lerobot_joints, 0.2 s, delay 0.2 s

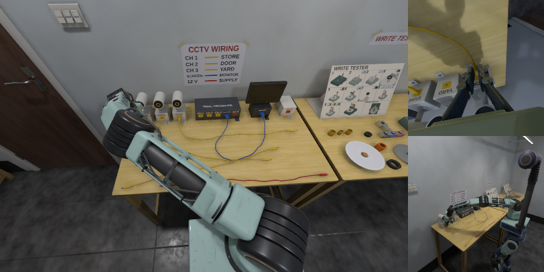R joints -56 77 -41 51 31 43 32, 660 426 59, 42 -1 -91, 3 100 1, 11. Torso joints 409. Base. Camera -5 130 739, 62 -4 -79, -7 -100 0
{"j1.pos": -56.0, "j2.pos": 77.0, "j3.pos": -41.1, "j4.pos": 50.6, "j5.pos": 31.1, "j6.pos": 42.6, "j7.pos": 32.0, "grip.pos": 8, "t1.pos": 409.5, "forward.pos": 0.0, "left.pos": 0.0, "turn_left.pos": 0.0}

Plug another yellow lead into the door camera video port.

{"j1.pos": -54.6, "j2.pos": 77.9, "j3.pos": -41.0, "j4.pos": 48.2, "j5.pos": 31.1, "j6.pos": 43.0, "j7.pos": 32.1, "grip.pos": 0, "t1.pos": 409.5, "forward.pos": 0.0, "left.pos": 0.0, "turn_left.pos": 0.0}
